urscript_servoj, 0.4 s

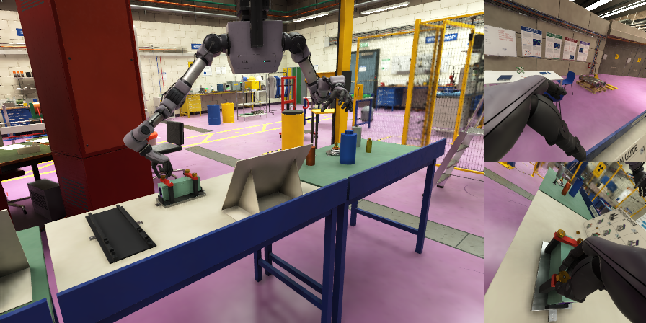R joints 9 39 52 73 -91 -126, 302 -517 127, 0 1 -100, -11 99 1, 18, tips 15 29 124, 22 62 125, 5 62 125, -11 40 64, -27 38 58. L joints -18 30 132 29 -41 52, 459 262 427, 40 -63 -66, -92 -32 -24, 96, tips 15 12 123, 26 -105 124, 5 -106 125, -16 -106 122, -40 -102 103. Torso joints 764. Base. Camera 1669 -280 569, -95 11 -28, 12 99 -4
servoj([0.1596, 0.6878, 0.9091, 1.2789, -1.5898, -2.2059]) # right
rq_move(207) # right
set_thumb([0.015, 0.029, 0.124]) # right
set_index([0.022, 0.062, 0.125]) # right
set_middle([0.005, 0.062, 0.125]) # right
set_ring([-0.011, 0.040, 0.064]) # right
set_little([-0.027, 0.038, 0.058]) # right
servoj([-0.3148, 0.5270, 2.3062, 0.5009, -0.7229, 0.9030]) # left
rq_move(0) # left
set_thumb([0.015, 0.012, 0.123]) # left
set_index([0.026, -0.105, 0.124]) # left
set_middle([0.005, -0.106, 0.125]) # left
set_ring([-0.016, -0.106, 0.122]) # left
set_little([-0.040, -0.102, 0.103]) # left
set_torso([0.764])
set_base([0.000, 0.000, 0.0000])

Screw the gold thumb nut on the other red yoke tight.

servoj([-0.1534, 0.8114, 1.2001, 1.5999, -1.1141, -1.6349]) # right
rq_move(249) # right
set_thumb([0.019, 0.059, 0.112]) # right
set_index([0.021, 0.044, 0.119]) # right
set_middle([0.005, 0.045, 0.118]) # right
set_ring([-0.011, 0.040, 0.060]) # right
set_little([-0.027, 0.038, 0.054]) # right
servoj([-0.3134, 0.5249, 2.3062, 0.5013, -0.7244, 0.9014]) # left
set_base([0.000, 0.000, 0.0001])
